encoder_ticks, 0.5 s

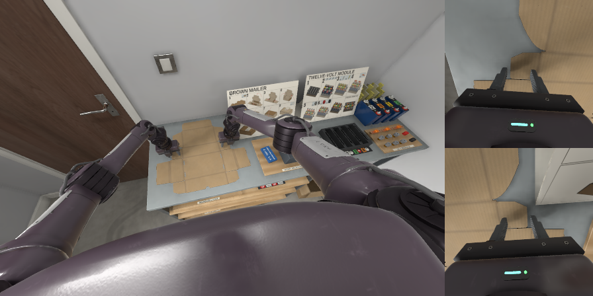R joints 60 11 -85 33 -56 -13 105, 600 -145 23, 11 6 -99, 1 -100 -6, 50. L joints 51 15 -60 35 -58 -31 89, 597 173 24, 10 -6 -99, 0 -100 6, 50. Torso joints 881. Base. Head -12 58. Camera 125 -14 777, 51 -11 -85, -21 -98 0
2728,2175,1077,2419,1407,1905,3239,50,2632,2219,1369,2448,1386,1700,3057,50,881,0,0,2048,1911,2708

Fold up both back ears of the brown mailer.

2721,2117,1071,2329,1424,1924,3211,50,2636,2181,1364,2388,1416,1710,3028,50,881,0,0,2048,1911,2708
